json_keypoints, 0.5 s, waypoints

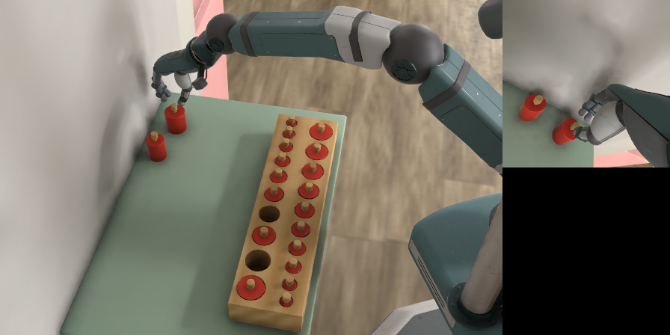R 554 564 94, 5 6 -100, 67 74 7, 22, tips 15 28 124, 24 65 125, 7 65 125. Base. Camera -516 673 1062, 64 -17 -75, -27 -96 -2
{"arm": {"points": [548.1, 557.7, 213.6, 539.9, 549.1, 92.4, 567.9, 579.7, 95.4], "thumb": [15.3, 28.3, 124.4], "index": [24.2, 65.0, 125.4], "middle": [6.8, 64.8, 125.1]}, "base": [0.0, 0.0, 0.000]}

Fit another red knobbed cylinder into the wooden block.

{"arm": {"points": [548.7, 557.6, 191.1, 544.3, 553.5, 70.3, 564.5, 575.5, 72.6], "thumb": [15.4, 35.2, 124.5], "index": [23.8, 57.6, 125.5], "middle": [6.8, 58.2, 125.1]}, "base": [-0.1, 0.0, 0.000]}
